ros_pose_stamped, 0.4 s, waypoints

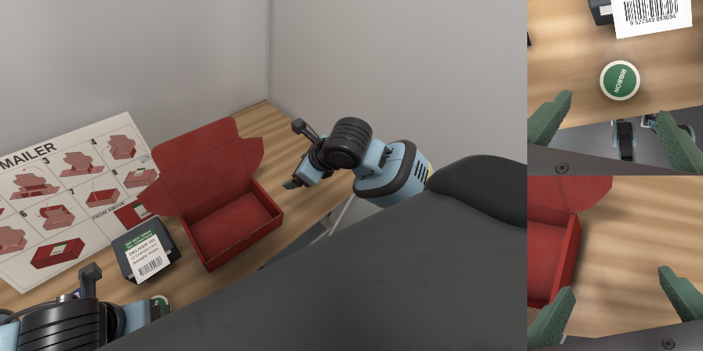R 448 -271 155, 49 9 -87, 51 -83 20, 89. L 294 170 92, 19 -2 -98, -17 -99 -1, 90. Base. Head -25 52. Camera 146 -32 614, 56 -26 -79, -42 -91 0
right_pose: {position: {x: 0.4475, y: -0.2712, z: 0.1549}, orientation: {x: 0.923, y: 0.286, z: 0.257, w: 0.029}}
right_gripper: {position: 0.0895}
left_pose: {position: {x: 0.2936, y: 0.1702, z: 0.0919}, orientation: {x: 0.992, y: -0.084, z: 0.097, w: 0.002}}
left_gripper: {position: 0.0900}
base: {forward: 0.0000, left: 0.0000, turn_left: 0.000}
head: {pan: -0.438, tilt: 0.906}

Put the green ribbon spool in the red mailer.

right_pose: {position: {x: 0.4473, y: -0.2712, z: 0.1548}, orientation: {x: 0.923, y: 0.284, z: 0.256, w: 0.030}}
left_pose: {position: {x: 0.2987, y: 0.1747, z: 0.0494}, orientation: {x: 0.989, y: -0.127, z: 0.068, w: 0.007}}
base: {forward: 0.0001, left: -0.0002, turn_left: 0.000}
head: {pan: -0.436, tilt: 0.906}
